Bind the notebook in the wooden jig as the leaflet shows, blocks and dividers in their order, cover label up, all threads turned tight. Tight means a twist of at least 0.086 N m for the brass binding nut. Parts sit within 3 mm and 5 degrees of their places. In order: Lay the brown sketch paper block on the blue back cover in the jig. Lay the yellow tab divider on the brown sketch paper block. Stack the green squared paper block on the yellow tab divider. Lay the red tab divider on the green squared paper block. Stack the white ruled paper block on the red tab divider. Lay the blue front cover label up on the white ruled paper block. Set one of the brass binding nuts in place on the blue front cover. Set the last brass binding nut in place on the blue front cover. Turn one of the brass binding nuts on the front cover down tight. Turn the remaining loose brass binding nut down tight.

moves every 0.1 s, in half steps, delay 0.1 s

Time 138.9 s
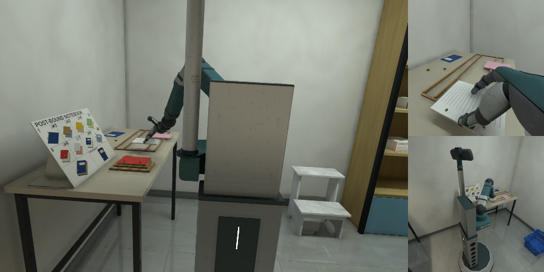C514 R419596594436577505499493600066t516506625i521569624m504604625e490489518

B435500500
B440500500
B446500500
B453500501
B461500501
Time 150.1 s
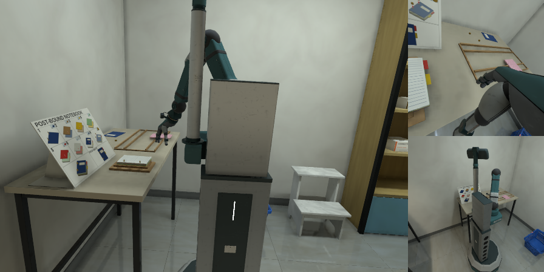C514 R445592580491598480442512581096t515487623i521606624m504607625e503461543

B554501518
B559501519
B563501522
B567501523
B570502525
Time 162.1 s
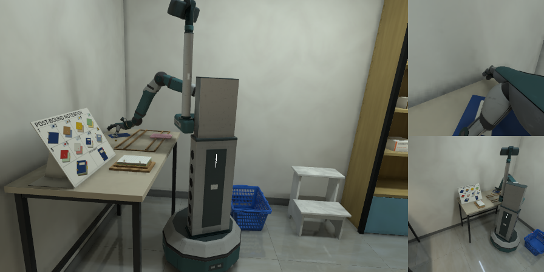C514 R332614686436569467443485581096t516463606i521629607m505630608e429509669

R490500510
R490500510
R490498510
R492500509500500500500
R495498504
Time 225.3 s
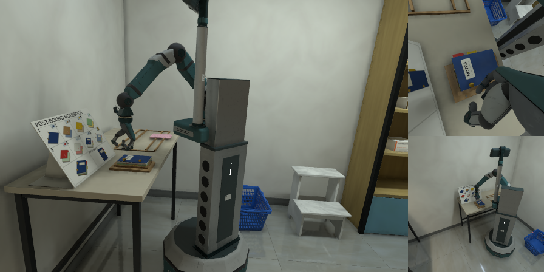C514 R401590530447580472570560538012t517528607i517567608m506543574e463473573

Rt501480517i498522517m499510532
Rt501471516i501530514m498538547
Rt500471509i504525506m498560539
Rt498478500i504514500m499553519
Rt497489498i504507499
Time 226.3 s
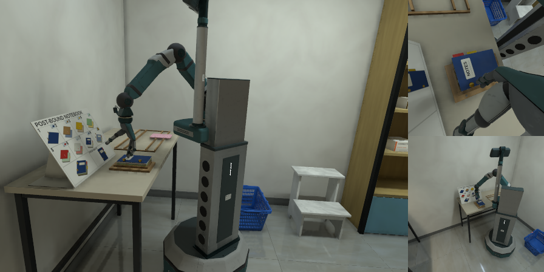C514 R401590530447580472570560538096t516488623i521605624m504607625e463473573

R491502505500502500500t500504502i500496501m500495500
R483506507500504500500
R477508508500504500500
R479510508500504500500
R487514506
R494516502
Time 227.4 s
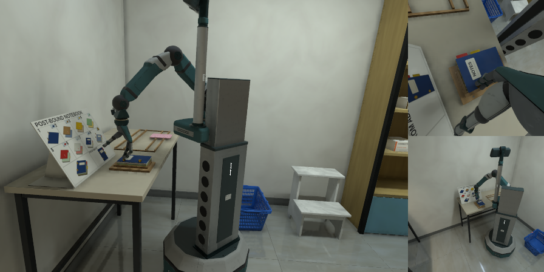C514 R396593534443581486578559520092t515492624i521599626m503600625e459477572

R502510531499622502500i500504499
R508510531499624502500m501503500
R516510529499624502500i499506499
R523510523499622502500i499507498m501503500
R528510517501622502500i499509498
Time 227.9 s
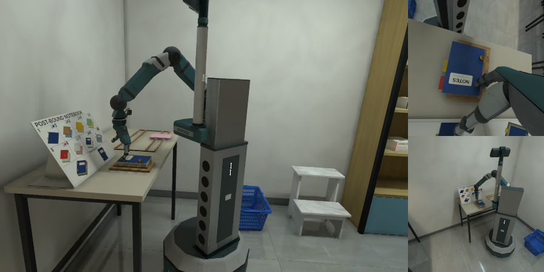C514 R399594544460580545554560441091t516492624i522596627m504600625e458477574

R530510511500622500500i499510497
R530510504500622500500i499511497m501504500
R532510495500620500500i498512496
R530508490500620500500i498513496m501504500
R527508484500618500500i499516495
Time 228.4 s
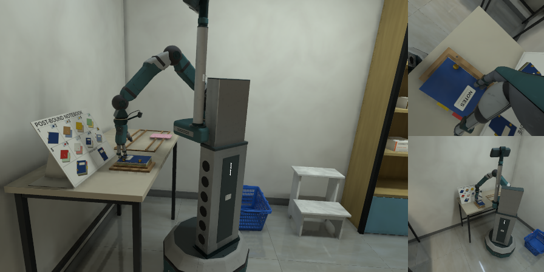C514 R409594545520580556473560424090t516492624i521594627m504600625e459476575

R523508479499618498500i499517494m502505500
R517508472501618498500i499518494
R510508468501618498500i499519493m502505500
R502508468499616498500i499517494
R495508468500616500500i499518493
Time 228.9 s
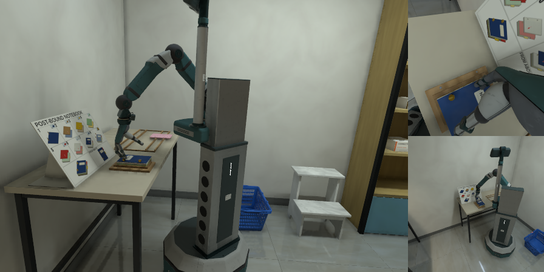C514 R416594537559580511421560485091t516492624i521596627m503601625e461474576

R490510470499616498500i499518493m503505500
R482510472501616498500i499519492
R477510477501616498500i499520492
R474510482500616500500i499520491
R470510489500618500500i499520491
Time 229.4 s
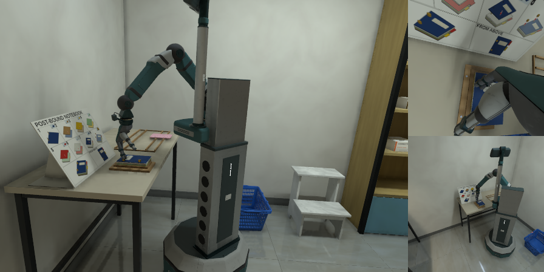C514 R412594528540580455447560559091t516492624i521596627m503600625e462474574

R467510494500618500500i499519491
R467510501499616498500m503506500
R469510508499616498500i500519491
R471510514500618500500i501515494m504507500
R476510517500612500500i501513495m503508499
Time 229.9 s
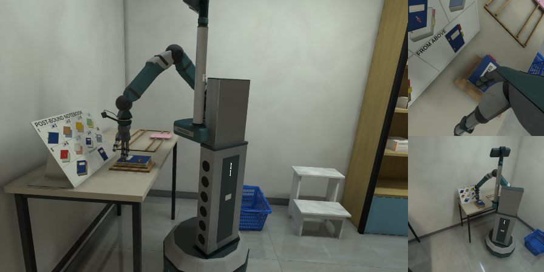C514 R402593526481580443525560576094t516492624i519602623m505599626e461476573

R485510514500572500500i502514495
R496508509500528500500i502511497
R504498505i502510498m501508499
R507490504500492500500i503509499
R514488498498452501500i502502501m500506499
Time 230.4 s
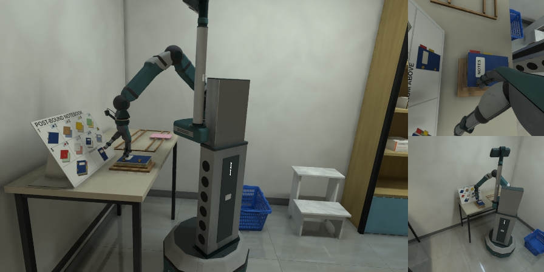C514 R398593529460580456554560559096t516492624i521612620m506603626e461476573

R520488490498410501500i500494503m499502499
R526494489500388500500i499489504m498495500
R527498493500384500500i499490504m498494501
R529500500500384500500
R529498507500384500500
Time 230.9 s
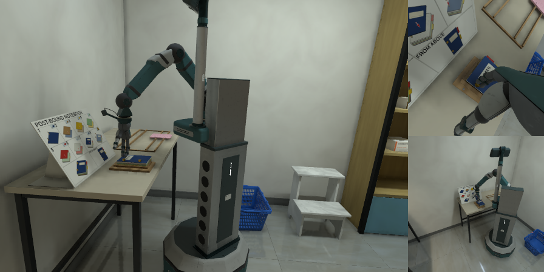C514 R406591526506580440493560580096t516492624i521603625m505603625e462473575

R526500512500386500500
R523500516500386500500m500499500
R518500522500386500500
R513500525500384500500
R507500527500384500500
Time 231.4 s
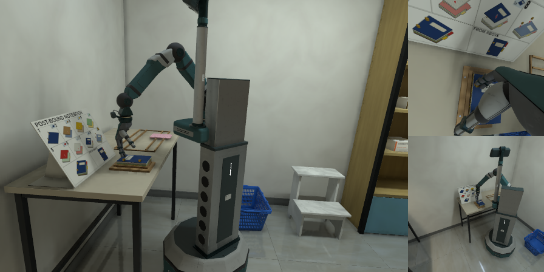C514 R414591532554580474428560535094t516492624i521601626m504601626e462473576

R502500529500386500500
R495500528500386500500
R489500528500384500500
R483500523500384500500
R480500518500382500500
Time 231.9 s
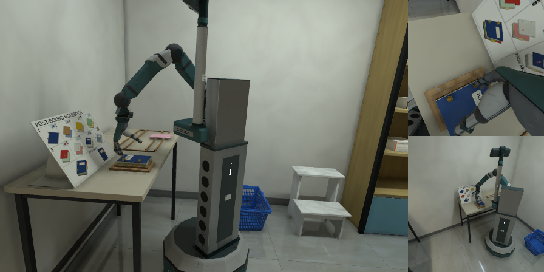C514 R413591541550580534434560456094t516492624i521601626m504601626e460474577

R476500513500382500500
R473500507500380500500
R473500499500378500500
R473500493500378500500
R477500485500378500500
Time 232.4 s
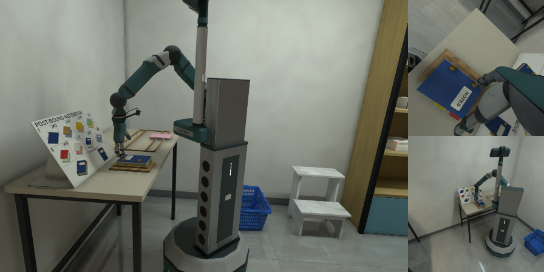C514 R404591544494580560507560420094t516492624i521601626m504601626e458477574

R481500482500378500500
R487500476500376500500
R491500475500376500500
R499498473500376500500
R508500475500378500500
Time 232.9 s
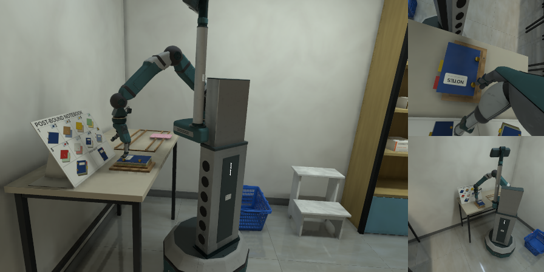C514 R398591537444580522574560471094t516492624i521601626m504601626e460476572

R515500477500380500500
R518500481500388500500
R511498489500428500500
R505500496500470500500
hold
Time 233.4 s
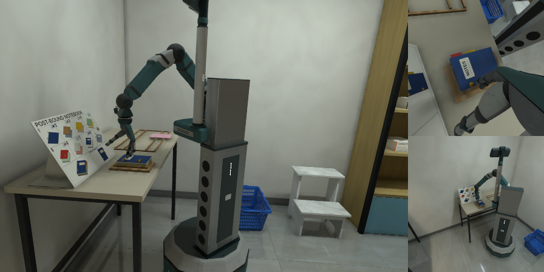C514 R401591530447580472571560537094t516492624i521601626m504601626e463474573

hold
R491500505500504500500
R482502509
R476506511500506500500
R478508510
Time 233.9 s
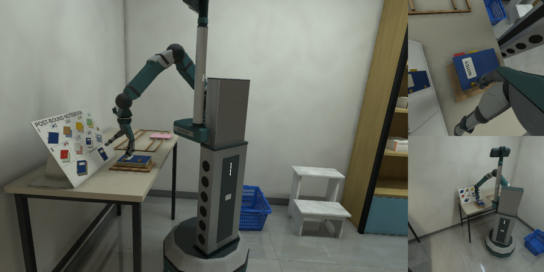C514 R399591531447580472571560537094t516492624i521601626m504601626e461475573

R487512506500504500500
R494514502
R498514499
R496514501500508500500
R495512512500548500500
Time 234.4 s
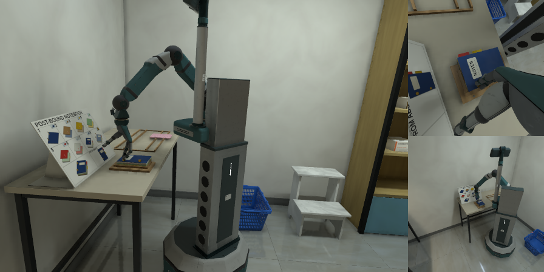C514 R396593533446580474572560535093t516492624i521600626m504600626e459477572

R493512521499590502500
R498512530499616504500i500503499m500502499
R503510532499622504500
R510510530499624502500i499506498m500503500
R516510527499622502500
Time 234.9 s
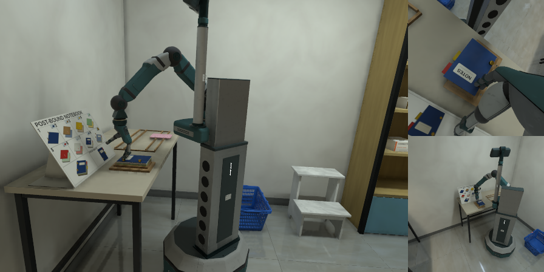C514 R396594541445580524574560469091t516492624i521597627m504600625e458478573

R523510523499622502500i499508497
R528510517500622500500i499510497m501503500
R532508510500622500500
R532508504500622500500i500510497
R532506497500620500500i501512497
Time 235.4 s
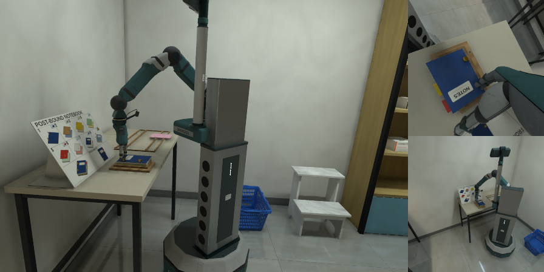C514 R405594546495580560507560420091t516492624i520594626m504602625e458477575

R532506489500620500500
R528506482500620500500i502513497
R525506477499618498500i502514497
R519506472501618498500i502516496m501501501
R512506468501616498500i503516496
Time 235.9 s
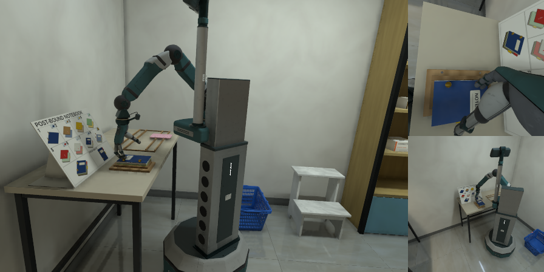C514 R414594542549580533433560455091t516492624i520594626m504602625e459475576

R503506466500616500500i503519495m501500501
R497506466500616500500i503520494m502500500
R491506467500616500500i504522493
R484508471500614500500i504523492
R477508475500614500500i504524491
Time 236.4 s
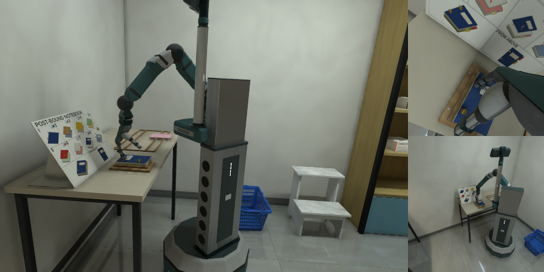C514 R415594532554580474428560534091t516492624i520595627m504602626e461474575

R471508479500616500500i504526490
R465508487500616500500i504527490
R463508493500616500500i505527489
R463508502500616500500i505529488
R463508510500616500500
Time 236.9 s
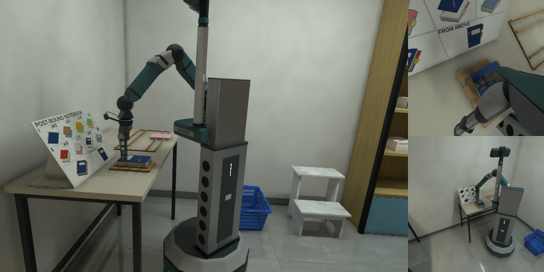C514 R406594525506580440493560580091t516492624i520596626m503601626e461475573

R465508518500618500500i506529488
R471508522498610501500i506529487m503500499
R486512518500572500500
R495506504i498495503m500503500
R499494498i496486507m500505500
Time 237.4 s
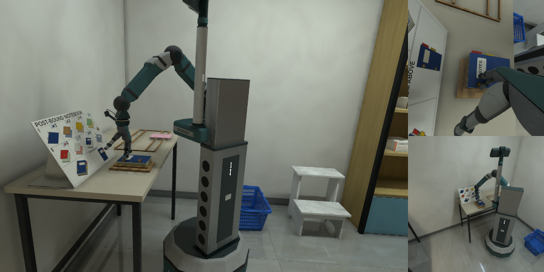C514 R398594530460580456555559559096t516492624i526622616m505597625e459477573

R504482499499492502500i496484507
R513482494499452502500i498489504m499504500
R522486490498410501500m499500501
R526494489500388500500i500501500
R527498493500384500500m500499500
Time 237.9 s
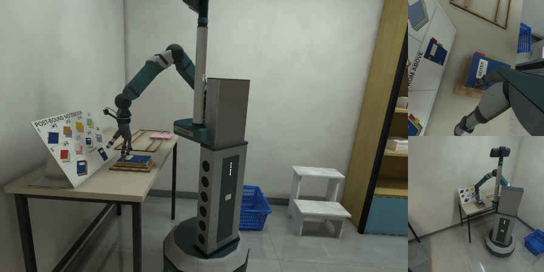C514 R402591527481580443526560576093t516492624i521599626m504602625e462474574

R529500500500384500500
R529500507500384500500i500501500
R526500512500384500500
R523500517500384500500
R518500522500386500500i500499500
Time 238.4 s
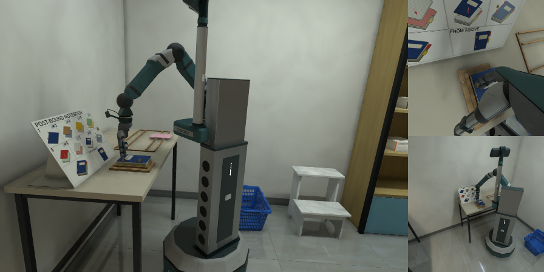C514 R411591529540580455448560560094t516492624i521602626m504602625e462473576

R514500527500386500500
R508500529500386500500
R502500529500386500500
R495500526500386500500
R488500526500384500500
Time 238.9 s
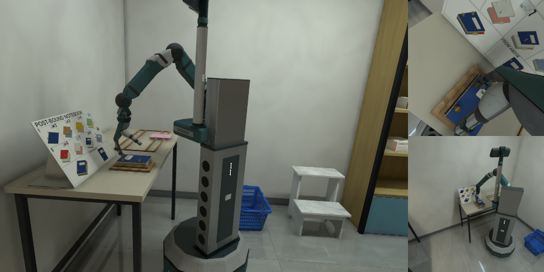C514 R414591538559580510421560487094t516492624i521601626m504602625e460474577

R483500523500382500500
R481500520500382500500
R476500513500382500500
R473500507500380500500
R473500499500378500500
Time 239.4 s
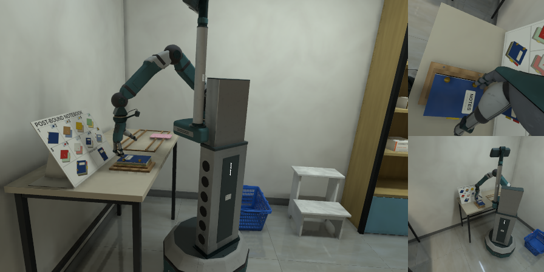C514 R407591544521580556472560425094t516492624i521601626m504602625e458476575

R473500493500378500500
R475500486500378500500
R481500482500378500500
R487500476500376500500
R493498475500378500500
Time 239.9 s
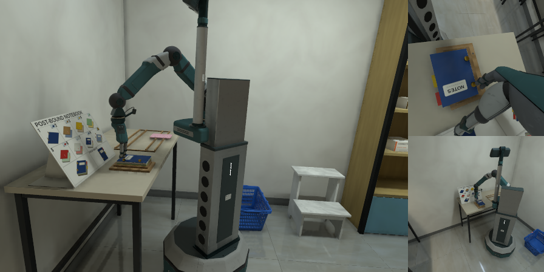C514 R399591541459580544554560441094t516492624i521601626m504602625e459477573

R499498473500376500500
R508500475500378500500
R515500477500378500500
R518500481500386500500
R511500489500428500500
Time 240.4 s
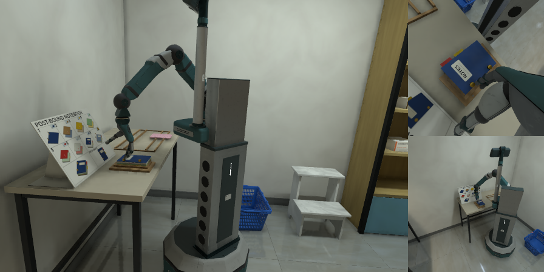C514 R400591532442580484577560521094t516492624i521601626m504602625e462474573

R505500496500472500500
hold
R500500500500500500500
hold
R491502505500502500500
R482502509500504500500
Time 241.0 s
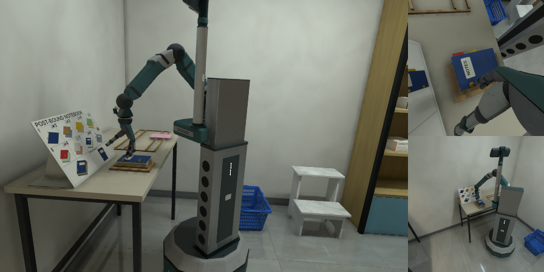C514 R401591531447580472570560537094t516492624i521601626m504602625e462474573

R478504512500506500500
R480506510
R487512506500502500500
R494516502
R498514499
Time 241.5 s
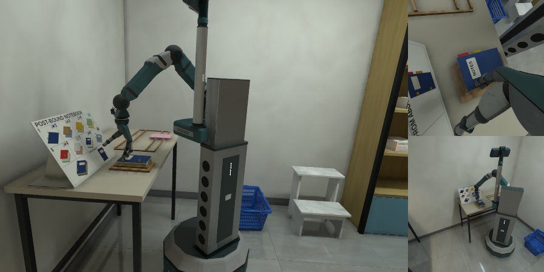C514 R396593533446580474572560535094t516492624i521601626m504601625e459476573

R498512501500508500500
R495512512500548500500
R494512522499592502500i500502499
R497510528499616502500
R502510531499622502500i499505499
